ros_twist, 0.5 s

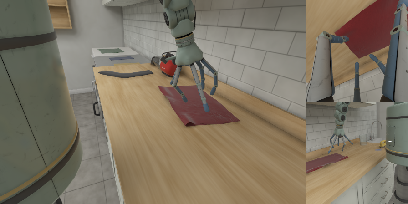R 484 -315 1007, 18 -31 -93, 61 -71 35, 90, tips 0 -51 192, 138 -45 166, 30 42 192, -30 41 192, -137 -44 167. Camera -98 -367 1261, 82 33 -47, 39 -92 3

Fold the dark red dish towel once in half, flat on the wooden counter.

twist: {linear: {x: 0.008, y: 0.210, z: 0.044}, angular: {x: 0.23, y: 0.13, z: 0.45}}
gripper: {position: 0.090}
thumb: {thumb_x: 0.000, thumb_y: 0.000, thumb_z: 0.000}
index: {index_x: 0.000, index_y: 0.000, index_z: 0.000}
middle: {middle_x: 0.000, middle_y: 0.000, middle_z: 0.000}
ring: {ring_x: 0.000, ring_y: 0.000, ring_z: 0.000}
little: {little_x: 0.000, little_y: 0.000, little_z: 0.000}
